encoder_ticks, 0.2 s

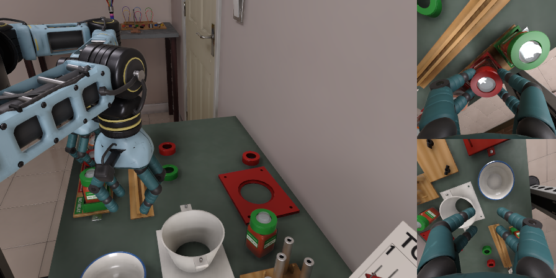R joints 121 74 -108 126 104 -94 -110, 373 -271 189, 0 1 -100, -95 31 0, 35, tips 19 -26 131, 19 25 131, -19 25 131, -19 -25 131. L joints 89 25 -94 130 -93 88 -26, 279 27 97, 0 1 -100, -66 -75 0, 34, tips 19 25 130, 19 -25 130, -19 -25 130, -19 25 131. Torso joints 649. Base. Camera 396 -683 538, 22 83 -51, 97 -25 2
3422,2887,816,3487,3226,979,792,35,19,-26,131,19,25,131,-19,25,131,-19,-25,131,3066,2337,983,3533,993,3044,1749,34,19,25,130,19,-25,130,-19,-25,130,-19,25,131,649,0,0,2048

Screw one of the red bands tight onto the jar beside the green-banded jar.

3422,2887,816,3486,3226,980,792,36,19,-26,131,19,26,131,-19,25,131,-19,-24,131,3068,2340,977,3534,989,3036,1304,19,18,4,123,19,6,117,-18,5,117,-19,-7,117,649,0,0,2048
